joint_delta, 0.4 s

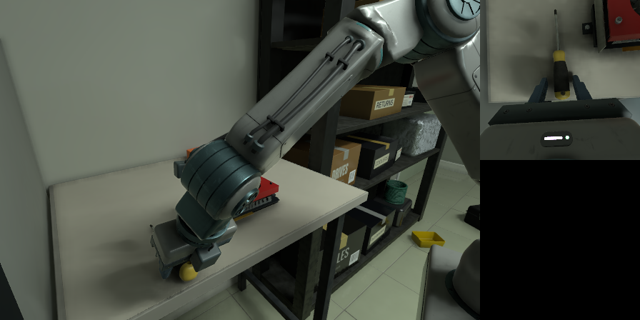R joints -20 33 37 102 -62 52 -75, 512 355 21, 50 -7 -87, -24 -97 -5, 50. Torso joints 342. Base. Camera 228 559 332, 58 -74 -35, -78 -62 0

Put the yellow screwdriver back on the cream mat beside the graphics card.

R604544592435661528328500 B500500500
